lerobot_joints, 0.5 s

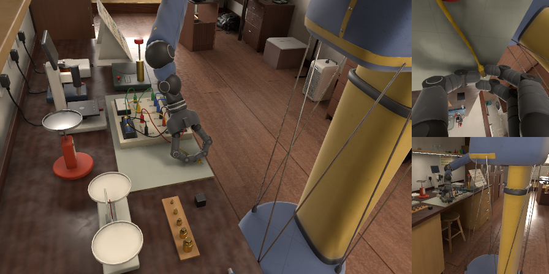R joints 63 34 -104 100 -49 2 -41, 530 4 781, -30 45 -84, -95 -23 21, 0, tips 0 -11 158, 15 16 161, -15 1 155. Torso joints 892. Base. Camera 733 730 1431, -24 -77 -59, -97 23 9
{"j1.pos": 63.1, "j2.pos": 33.9, "j3.pos": -104.1, "j4.pos": 100.2, "j5.pos": -48.7, "j6.pos": 2.1, "j7.pos": -40.8, "grip.pos": 0, "thumb_x.pos": 0.0, "thumb_y.pos": -11.2, "thumb_z.pos": 157.9, "index_x.pos": 15.2, "index_y.pos": 16.0, "index_z.pos": 161.0, "middle_x.pos": -15.2, "middle_y.pos": 1.2, "middle_z.pos": 155.4, "t1.pos": 891.6, "forward.pos": 0.0, "left.pos": 0.0, "turn_left.pos": 0.0}

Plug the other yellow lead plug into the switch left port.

{"j1.pos": 66.4, "j2.pos": 35.4, "j3.pos": -103.5, "j4.pos": 105.3, "j5.pos": -51.8, "j6.pos": -1.5, "j7.pos": -37.7, "grip.pos": 0, "thumb_x.pos": 0.0, "thumb_y.pos": -4.9, "thumb_z.pos": 154.3, "index_x.pos": 15.2, "index_y.pos": 3.0, "index_z.pos": 155.8, "middle_x.pos": -15.2, "middle_y.pos": 1.9, "middle_z.pos": 157.2, "t1.pos": 891.7, "forward.pos": 0.0, "left.pos": 0.0, "turn_left.pos": 0.0}
